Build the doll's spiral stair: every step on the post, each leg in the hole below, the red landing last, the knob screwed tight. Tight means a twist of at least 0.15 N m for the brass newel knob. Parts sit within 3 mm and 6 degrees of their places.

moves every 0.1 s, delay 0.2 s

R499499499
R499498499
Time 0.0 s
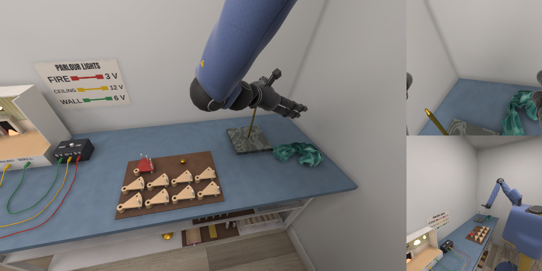C540 R574566388575529560552531420153t500408677i515590678m485590678e545443311 E510541

R499495499e501498502
R498490499e500494502
R498486499e500489503
R499483499e501486503
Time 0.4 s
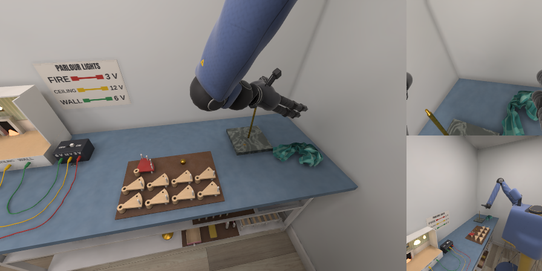C540 R574566388575529560552531420153t500408677i515590678m485590678e545443310 E510541

R499480499e501483503
R499477499e502480502
R499473499e503477500
R499471499e504476499
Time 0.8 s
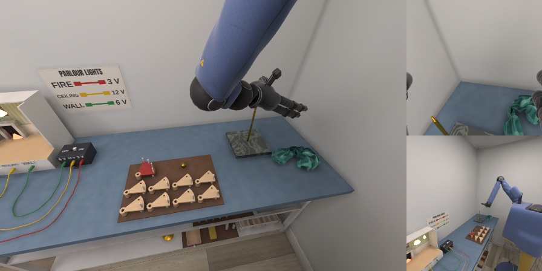C540 R574566388575529560552531420153t500408677i515590678m485590678e545444310 E510541

R498472498e503477500
R498474499e502478501
R498476499e501480502
R499478499e500481503
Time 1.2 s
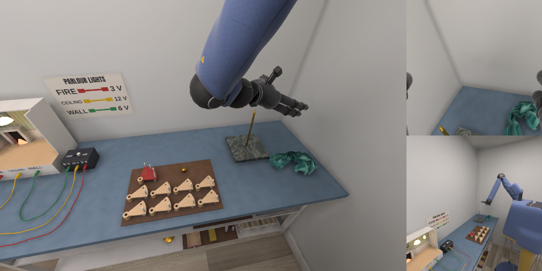C540 R574565387575529560552531420153t500408677i515590678m485590678e546442309 E510541

R499478499e500481503
R499477499e501480502
R498477499e501480502
R498476499e501480502
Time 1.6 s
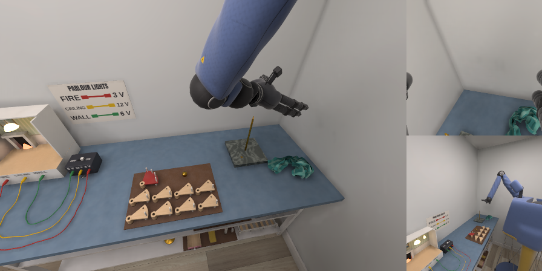C540 R574565387575529560552531420153t500408677i515590678m485590678e546442309 E510541

R498477499e501480503
R499476499e501479502
R499477499e501480503
R499476499e501479502
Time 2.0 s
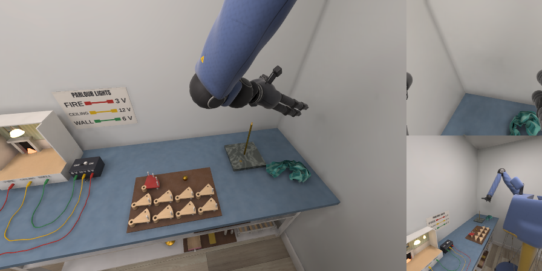C540 R574565387575529560552531420153t500408677i515590678m485590678e546442309 E510541

R498477499e501480503
R498476499e501480502
R498477499e501480503
R499477498e502480503
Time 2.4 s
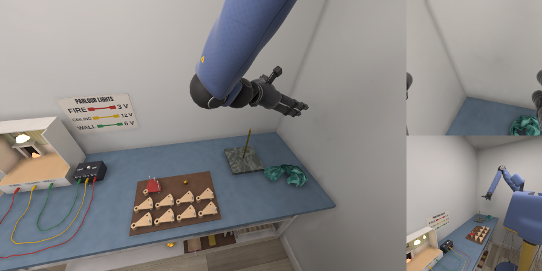C540 R574565387575529560552531420153t500408677i515590678m485590678e546442309 E510541

R499478498e501480503
R498477499e501480503
R498476499e501480503
R498475499e502479502
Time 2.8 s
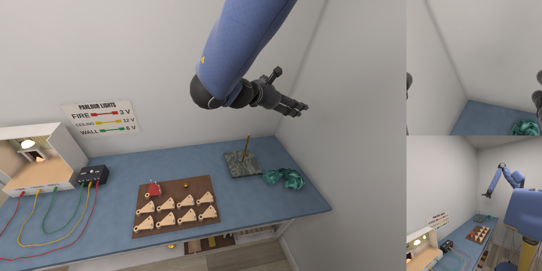C540 R574565387575529560552531420153t500408677i515590678m485590678e546442309 E510541

R499476499e501479502
R499477499e501480502
R498478499e501481503
R498477499e501481503
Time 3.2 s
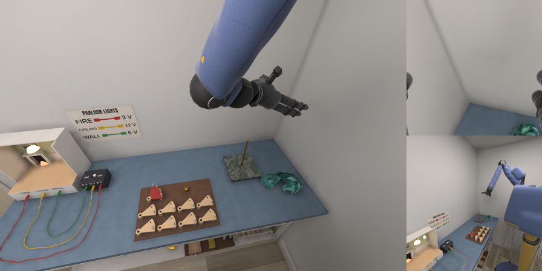C540 R574565387575529560552531420153t500408677i515590678m485590678e546442309 E510541

R498477499e501480503
R498477498e501480503
R498477498e501480503
R499479499e500481505
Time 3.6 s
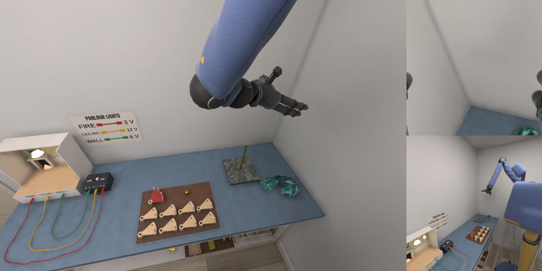C540 R574565387575529560552531420153t500408677i515590678m485590678e545442309 E510541

R499483499e499484507
R498487499e499489506
R498491499e501494503
hold
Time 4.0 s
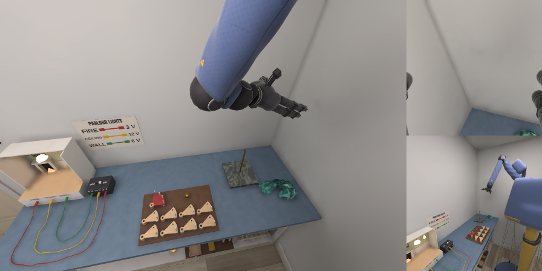C540 R574567387575529560552531420153t500408677i515590678m485590678e545444311 E510541

hold
hold
hold
B500502501
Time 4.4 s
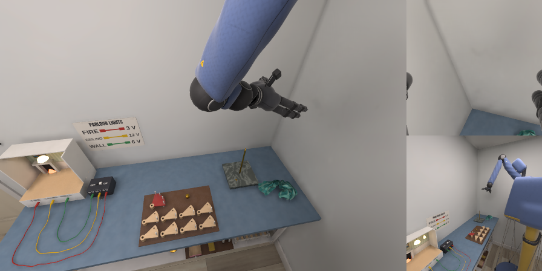C540 R574566387575529560552531420153t500408677i515590678m485590678e545443310 E510541

B502512503
B505527506
B508541510
B510550513
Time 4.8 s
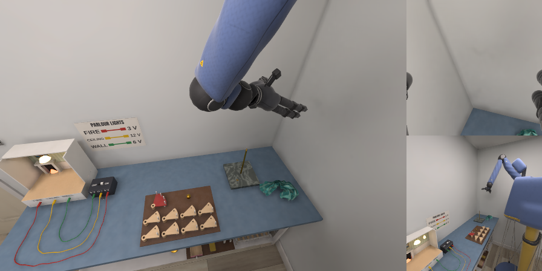C540 R573566388574530560552532420153t500408677i515590678m485590678e541444311 E510541

B511555514
B510554513
B509547511
B507534508
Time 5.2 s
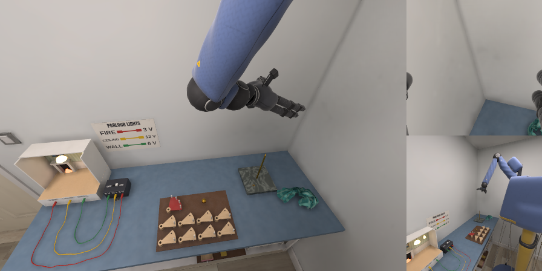C540 R573566388575529560552531420153t500408677i515590678m485590678e545444309 E510541

B504518505
hold
hold
hold
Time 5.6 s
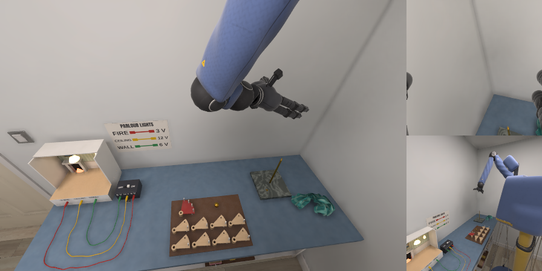C540 R576566387575529560551531420153t500408677i515590678m485590678e548443309 E510541

hold
hold
R494498500
hold
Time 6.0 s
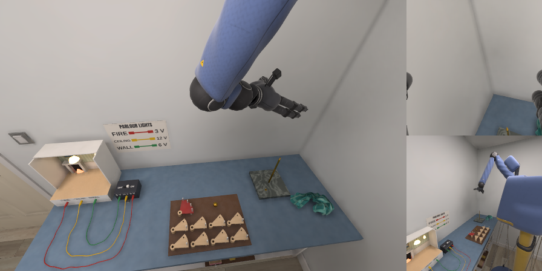C540 R574566388575529560552531420153t500408677i515590678m485590678e544443310 E510541

hold
R500499498
E488507
E463521
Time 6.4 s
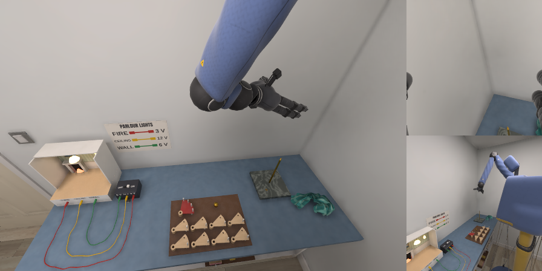C540 R574566387575529560552531420153t500408677i515590678m485590678e545443310 E510541

E433538
E413549
E414548
E438534
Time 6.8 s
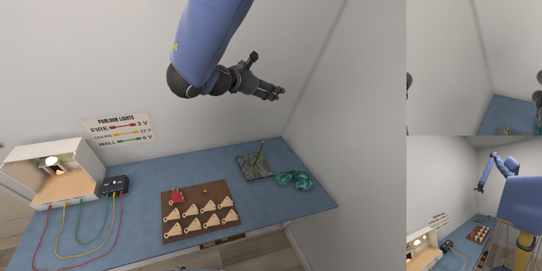C547 R539564400561529574567531433153t500408677i515590678m485590678e527441319 E498548

hold
hold
R499498498
hold
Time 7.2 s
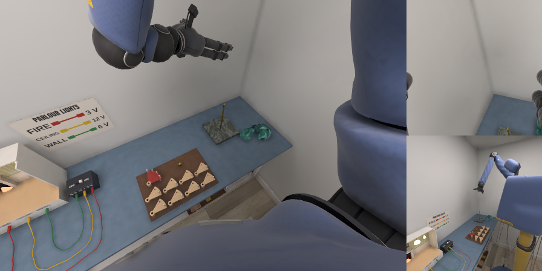C553 R504562406544529585579531448153t500408677i515590678m485590678e509439324 E486554

hold
hold
R494509490499501503500t500502500i500498500m500498500e483500488
R489520481499502507500t500511500i500489500m500489500e474503485
R483529472498503510500t500512500i500488500m500488500e483511503
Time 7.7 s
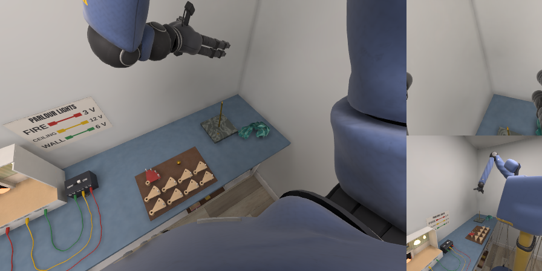C554 R502564405543531585579532448153t500409677i515590678m485590678e505439321 E486554

R481536467496503512500t500510499i500490499m500490499e494515518
R481542466495504513500t500508499i500490499m500490499
R480544465495505514500t500506500i500496500m500496500
R479545462494506515500t500506500i500495500m500495500
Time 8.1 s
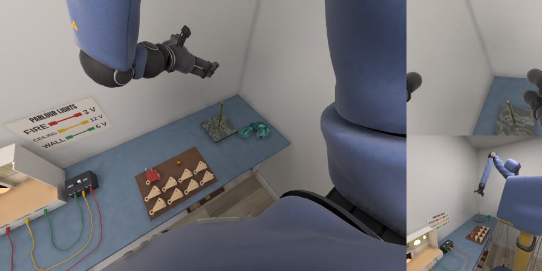C554 R495578393541541582571542443129t500423677i515574678m485574678e499444324 E486554

R478545461493506515500t500502502i500493501m500493501
R478545460492507515500t500498500i500497500m500497500e492520518
R478545461492507515500t500499500i500499500m500499500e493520518
R478545462492508515500t500513501i500491501m500491501e494522521
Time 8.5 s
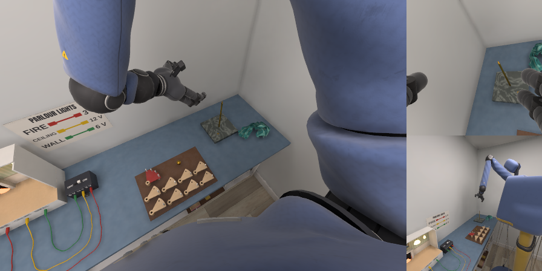C554 R486598378538556574555551434119t500427678i515568679m485568679e493452330 E486554

R478545462491508515500t500503500i500501500m500501500e497525525
R479545463490508515500t500500499e500526527
R479545462490509514500e499529527
R479545462490509514500t500498499e499531528
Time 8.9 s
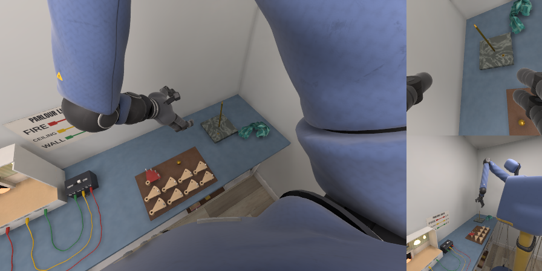C554 R477617362532571563536552423114t500431677i515567679m485567679e489462338 E486554

R478545462490509514500e499533528
R479545463490510513500e500535529
R479545462489510513500e501539529
R479545462489510512500e500541528
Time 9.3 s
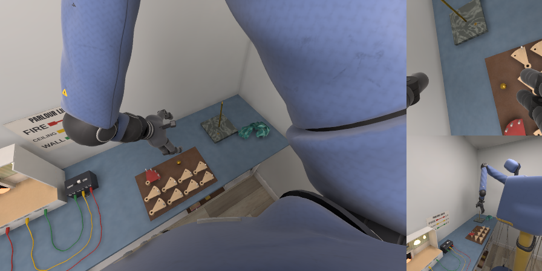C554 R468637347525583549515547413117t500429677i515569678m485569678e486475348 E486554

R479545463489511512500e500543527
R479545463490511511500
R479546462490511511500
R479546462490511510500
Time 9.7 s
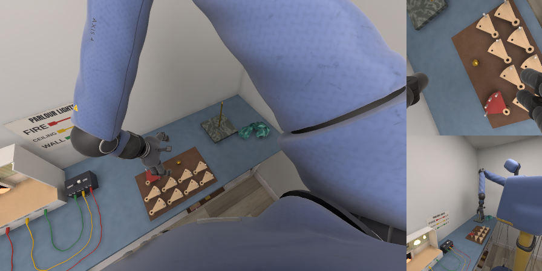C554 R460657331517593533494534406118t500429677i515569678m485569678e484493357 E486554

R479545463489511509500e501551521
R479545463490511509500e500552518
R480545463491511508500e499554515
R481544464491511507500e499554512
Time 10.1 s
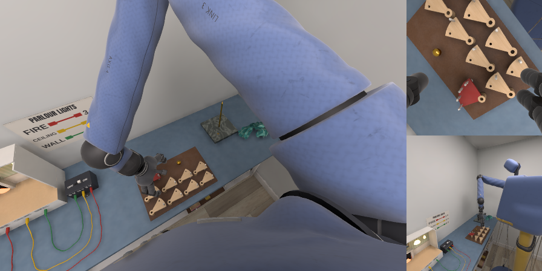C554 R451676316509598517475519405118t500429677i515569678m485569678e481515364 E486554

R482540467492510506500e501553511
R484533472493509505500e512559516
R488526478494507504500e522564520
R494515487497504503500e521546515
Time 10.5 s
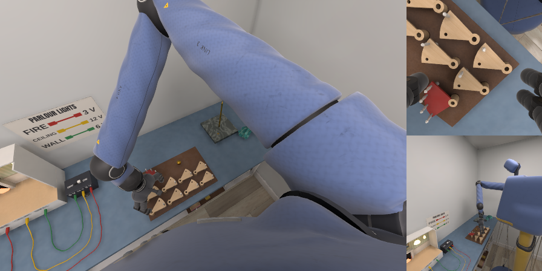C554 R443694302503600505460506409118t500429677i515569678m485569678e481538368 E486554

Re510518507
hold
R499499498
hold
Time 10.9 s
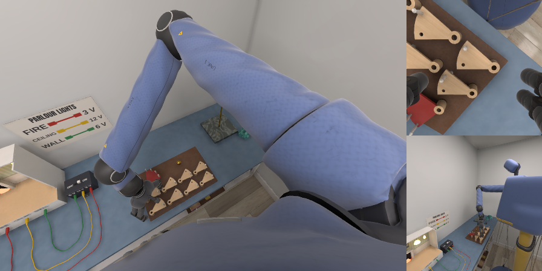C554 R441697299501600502456503410118t500429677i515569678m485569678e485549371 E486554

hold
hold
R499499499
hold
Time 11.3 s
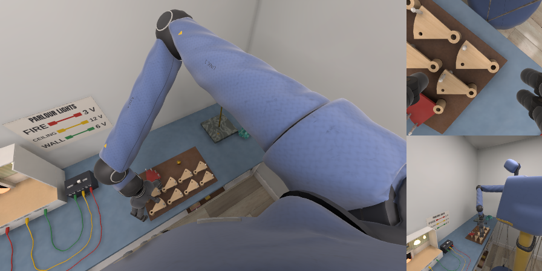C554 R441697299501600503456503410118t500429677i515569678m485569678e485549371 E486554

hold
hold
R499510498t500510500i500493500m500493500e508520505
R498522498t500514500i500489500m500489500e516544508
R498533499500501500500i500489500m500489500e522563507
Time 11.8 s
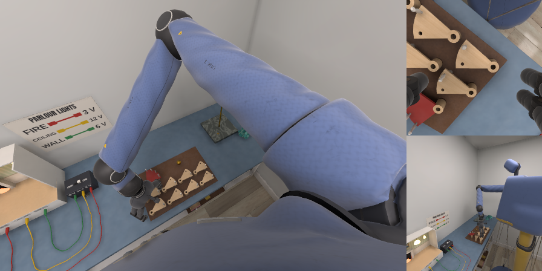C554 R441697299501600503456503410117t500430677i515569678m485569678e485549371 E486554

R498537499i500489500m500489500e525569504
R499536499t500503500i500489500m500489500e524562501
R500531498t500503500i500489500m500489500e515543498
R499524498t500506500i500495500m500495500
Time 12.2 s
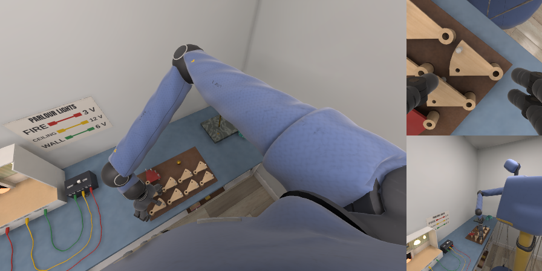C554 R440713298502600502456502410088t500443677i515553678m485553678e495578373 E486554

R499518498t500508500i500496500m500496500
R499509499t500501500i500497500m500497500
Rt500502500i500494499m500494499
Rt500507500i500491499m500491499
